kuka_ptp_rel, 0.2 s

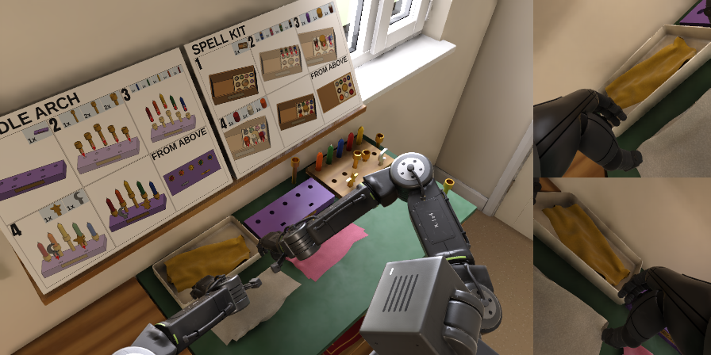R joints 106 36 -121 115 51 -62 94, 524 -110 72, 0 0 -100, 100 -1 0, 46, tips 13 10 104, 17 69 105, 3 69 105, -10 69 102, -23 71 92. L joints 106 30 -120 113 52 -63 97, 527 79 74, 2 0 -100, -100 1 -2, 45, tips 13 -10 104, 18 -68 105, 3 -68 105, -11 -69 102, -23 -71 91. Torso joints 651. Base. Camera 23 340 1091, 52 -46 -72, -66 -75 0

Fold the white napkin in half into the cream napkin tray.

R: PTP_REL {A1 -0.41, A2 0.42, A3 -0.17, A4 1.03, A5 -1.02, A6 -0.43, A7 0.84}
L: PTP_REL {A1 -0.61, A2 0.00, A3 0.06, A4 0.43, A5 -0.25, A6 -0.07, A7 0.57}
L: GRIP(45.4)
